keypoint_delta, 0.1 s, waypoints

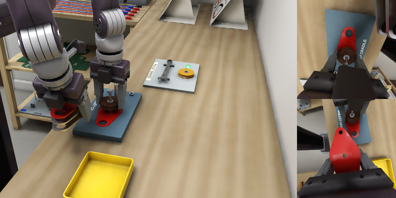R -163 417 622, 8 92 40, 97 1 -22, 68. L -87 469 758, -1 100 0, -96 -1 29, 55. Base. Camera 517, 2 52 86, 100 -4 0

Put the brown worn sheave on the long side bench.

R499499499510500498491499503 L500453500510500497491500503 B500500500
